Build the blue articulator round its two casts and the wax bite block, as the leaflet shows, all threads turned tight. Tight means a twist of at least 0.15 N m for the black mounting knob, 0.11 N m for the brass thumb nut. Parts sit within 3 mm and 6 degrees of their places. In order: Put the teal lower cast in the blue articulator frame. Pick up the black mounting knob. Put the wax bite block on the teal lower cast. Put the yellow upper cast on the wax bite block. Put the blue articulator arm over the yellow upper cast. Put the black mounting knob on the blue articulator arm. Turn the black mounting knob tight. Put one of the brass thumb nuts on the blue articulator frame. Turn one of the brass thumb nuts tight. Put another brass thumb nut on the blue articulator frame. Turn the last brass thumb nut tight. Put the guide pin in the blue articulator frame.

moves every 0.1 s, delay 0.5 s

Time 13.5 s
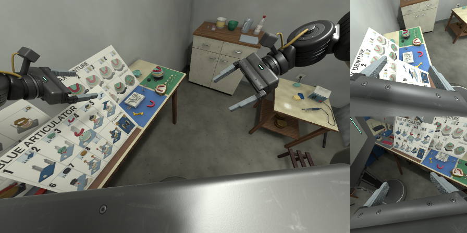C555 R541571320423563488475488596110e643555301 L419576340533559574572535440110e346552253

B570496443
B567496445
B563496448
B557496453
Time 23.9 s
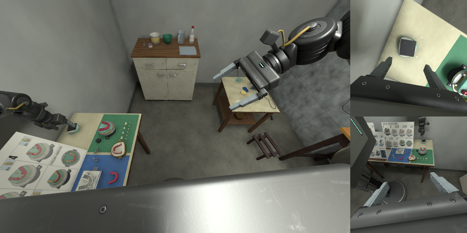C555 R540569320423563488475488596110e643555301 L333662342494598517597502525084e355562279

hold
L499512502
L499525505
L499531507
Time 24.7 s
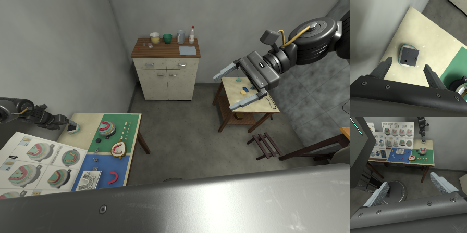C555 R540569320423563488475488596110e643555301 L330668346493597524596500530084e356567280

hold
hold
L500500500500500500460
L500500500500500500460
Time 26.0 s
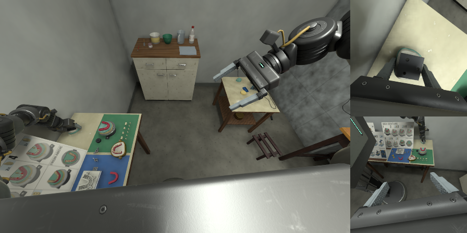C555 R540569320423563488475488596110e643555301 L329682348493597524596500529066e366580288

L500485500
L502469500
L510453501502503497500
R499500499499501500482 L522448501504507493500
R490504504495503502500 L535447503507512490500
R478508510489506503500 L545452505509516487500
R465514518482510505500 L552459506511518485500
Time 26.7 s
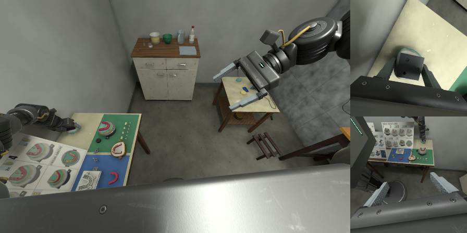C556 R541569320423563488475488596110e643555300 L329678348493597524596500529066e365579288

R456517523477513505500 L556463508514519484500e486487473
R452518524475513506500 L559467507516519484500e488492475
R451518523475513506500 L562469507518520484500
R452518523474512506500 L563470506520519485500
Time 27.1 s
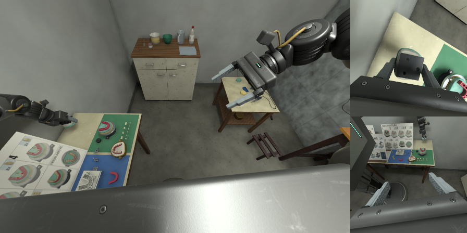C555 R538570322422561487478492597096e642555302 L339658350504595531598490518066e355564278

R452518524473511506500 L563469506522518486500
R452518524473510505500 L562470506523517486500
R451519525473510505500 L562470506524516486500
R451518525472509505500 L562470505526514486500
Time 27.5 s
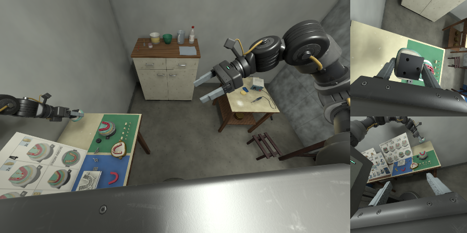C556 R521577330415550482493522597092e632565312 L361645352532584543595469489066e349558266

R451518525472508505500 L561469505527512487500
R452517524472507504500 L560468504527511487500
R452518524472506504500 L561467504528510488500e507519513
R453518524472505504500 L560469504529507488500e510523517
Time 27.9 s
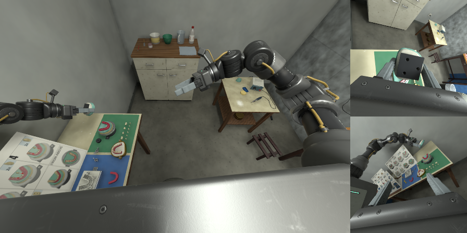C555 R501584339410537479503556583092e617578321 L386633355558562554581461457066e347560260

R452519524471504504500 L559469504529505488500e514529521
R453517524472503504500 L556469504529503488500e517533523
R456516523473502503500 L553470503528502488500e521534526
R465513518479501503500 L543476502522501490500
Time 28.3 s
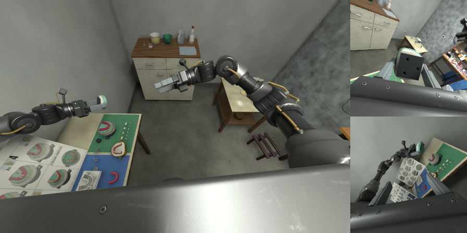C555 R482591349405522476506583555092e598588326 L410621357575529559566469432066e347566259

R475509513485501502500 L531483501516500493500
R487505507492501501500 L517490500509499496500
hold
hold
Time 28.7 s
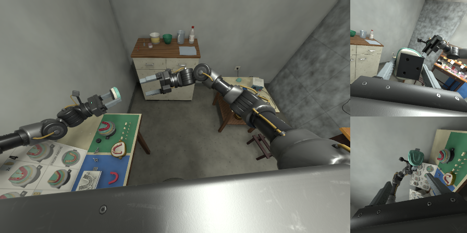C555 R463599359404507474502598519092e577594329 L433608359581493558557489419066e352576267

R501499499
hold
R493500498
R481500494500500499500
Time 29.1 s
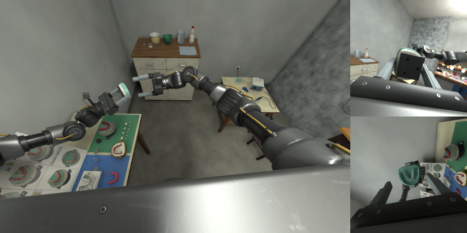C556 R454603363403500474500600500092e561593329 L444603359579475555557500418066e359586274

R472499490501499498500
R470499489 L500499499
R474500492
R478500494
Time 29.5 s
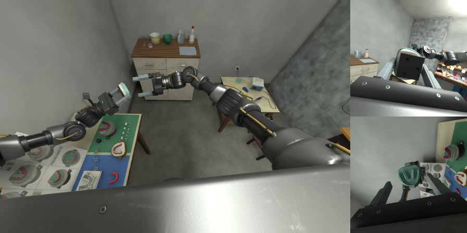C555 R454602363403500475500600500092e561593330 L444603359579475555557500418066e359586274

R485500496
hold
hold
hold
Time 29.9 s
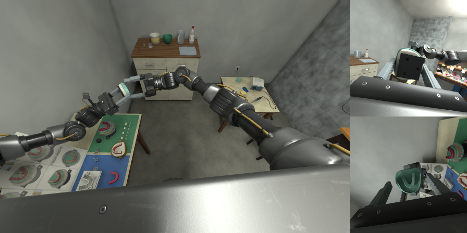C555 R444602360404502473502600501092e555592329 L444603359579475555557500418066e359586274

R500499500500500500460
R500499500500500500460
R500500500500500500460
hold
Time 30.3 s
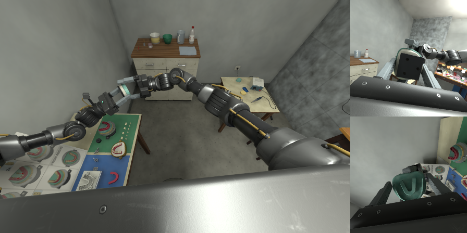C555 R438602359404502474502600501092e549591329 L444603359579475555557500418066e359586274

R501500499500500500460
R501499499500500500490
R501499500500500500490
R500499500500500500490
hold
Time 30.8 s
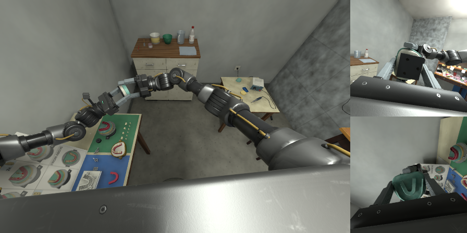C555 R438603359404502474502600501075e549591329 L444602359579475555557500418066e359586274

hold
hold
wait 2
L500500500500500500518
hold
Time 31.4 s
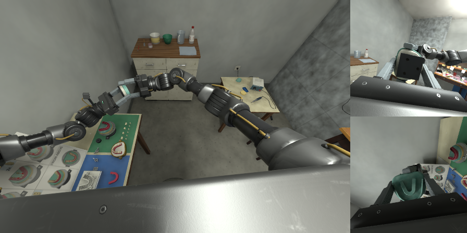C555 R438602359404502474502600501075e549591329 L444602359580475555557500418066e359586274

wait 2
L499501498
L490503492
L479506484499500501500
L468504479494501506500
L463499478489501512500
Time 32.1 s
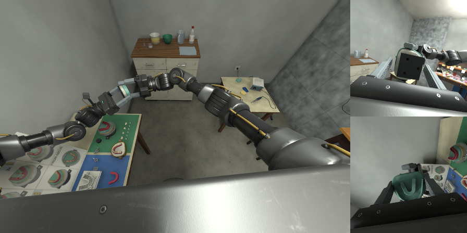C555 R438602359404502474502600501075e549591329 L444602359579475555557500418084e359586274

L464493481484501518500
L469491484481500521461
L471494486479500523500
L471500486478500523500
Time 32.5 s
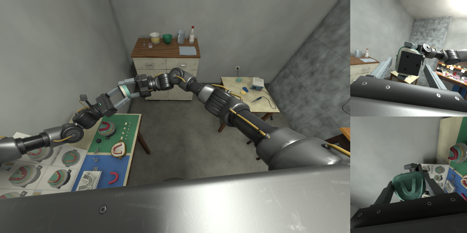C556 R438602359404502474502600501075e549591328 L440604356580476556557500418084e357585270

R501500500 L469506486478499523500
L469513486478498523500
L468520486478498524500
L467526485479498524500
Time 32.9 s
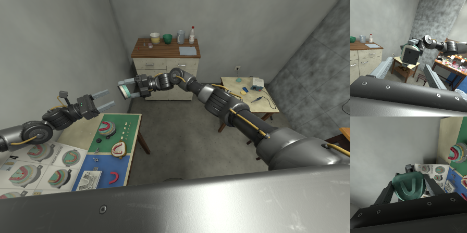C555 R438602359404502474502600501075e549591329 L426602349582504557557496418081e347568257

L467533485479497524500
L467539485479497524500
L467546485479497524500e508493531
L467551484480497524500
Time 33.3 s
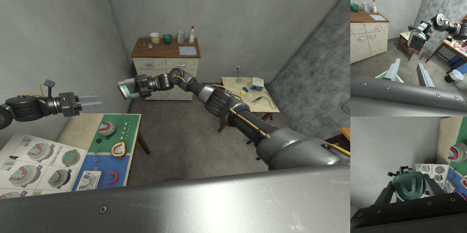C555 R438603359404502474502600501075e549592329 L414604343573545551561490421045e344556248

L468555485482496523500
L471556486483496522500
L474557487485496520500
L477557489487497518500
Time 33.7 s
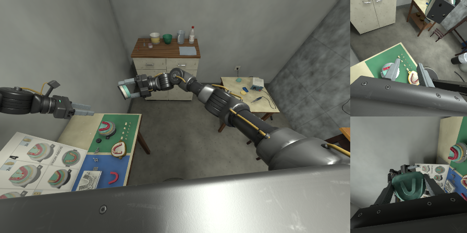C555 R438602359403502474502600501075e549592329 L400617337552578536568489427045e345553253

L481558491490498515500
L487555493492498511500
L493545495496499507500e512517519
L498533498e509514513
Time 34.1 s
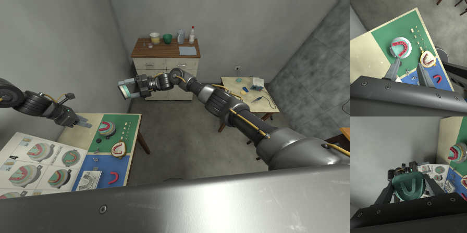C555 R438602359403502474502600501075e549592329 L387638331523596516574493433045e349553266

L500517499500500501500
hold
L501501500
hold
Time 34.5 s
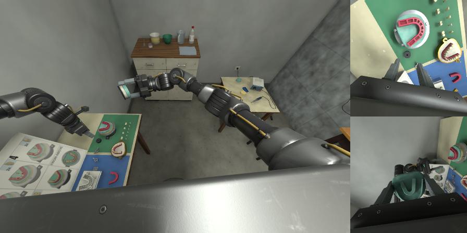C556 R438603359403502474502600501075e549592328 L379660327503600501578499437045e354561278

hold
L501510501500499500500
L501520501500498500500
L500527500500498500500
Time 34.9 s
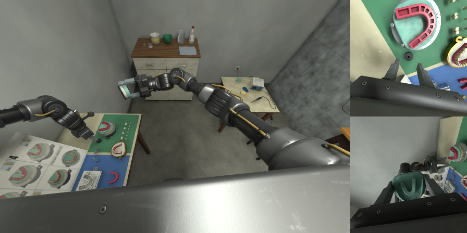C555 R438602359404502474502600501075e549591329 L378669327500600500578500437045e357565281

L500526500
L500522500501499500500
L500516500
L500509499
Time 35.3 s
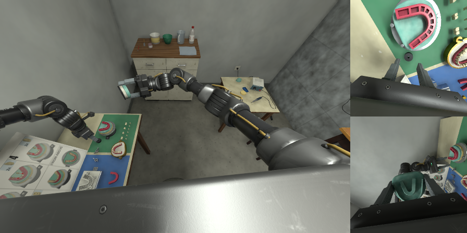C555 R438602359404502474502600501075e549591329 L378670327500600500578500438045e357566282

hold
hold
L500499500500500500478
hold
